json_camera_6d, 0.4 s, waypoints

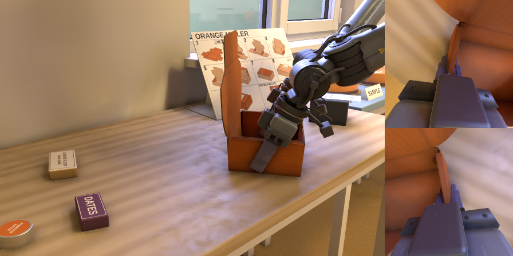R 199 8 1065, -47 80 37, 24 -29 93, 14. L 143 76 847, -42 83 36, 22 -29 93, 13. Base. Camera 1133, 0 -95 -30
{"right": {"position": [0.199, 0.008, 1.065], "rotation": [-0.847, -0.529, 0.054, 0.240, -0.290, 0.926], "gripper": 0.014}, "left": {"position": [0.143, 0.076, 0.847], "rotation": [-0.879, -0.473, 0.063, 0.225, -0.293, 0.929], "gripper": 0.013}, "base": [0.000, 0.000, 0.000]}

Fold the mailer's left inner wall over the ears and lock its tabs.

{"right": {"position": [0.207, 0.025, 1.070], "rotation": [-0.825, -0.565, 0.035, 0.240, -0.294, 0.925], "gripper": 0.011}, "left": {"position": [0.150, 0.091, 0.850], "rotation": [-0.831, -0.556, 0.021, 0.222, -0.297, 0.929], "gripper": 0.011}, "base": [0.000, 0.000, 0.000]}
